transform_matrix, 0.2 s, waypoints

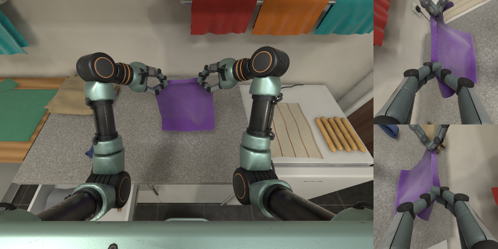R 583 -56 425, 47 61 -63, 80 1 60, 0, tips 0 -7 146, 12 -2 145, -12 7 147. L 584 86 412, 50 -58 -65, -79 1 -62, 0, tips 0 6 146, 12 3 145, -12 -7 147. Base. Head 0 56. Camera 125 0 829, 56 0 -83, 0 -100 0
right matrix: -0.378 0.798 0.470 0.583 0.789 0.013 0.614 -0.056 0.483 0.603 -0.634 0.425; gripper: 0.000; thumb: 0.000 -0.007 0.146; index: 0.012 -0.002 0.145; middle: -0.012 0.007 0.147
left matrix: -0.363 -0.786 0.501 0.584 -0.818 0.010 -0.576 0.086 0.447 -0.618 -0.646 0.412; gripper: 0.000; thumb: 0.000 0.006 0.146; index: 0.012 0.003 0.145; middle: -0.012 -0.007 0.147
base: 0.000 0.000 0.000
head: 0.000 0.980

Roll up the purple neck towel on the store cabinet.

right matrix: -0.371 0.798 0.475 0.594 0.797 0.011 0.604 -0.056 0.477 0.602 -0.640 0.414; thumb: 0.000 0.010 0.137; index: 0.012 -0.011 0.140; middle: -0.012 -0.007 0.140
left matrix: -0.355 -0.787 0.505 0.595 -0.825 0.009 -0.566 0.086 0.440 -0.618 -0.652 0.402; thumb: 0.000 -0.011 0.136; index: 0.012 0.012 0.141; middle: -0.012 0.007 0.141
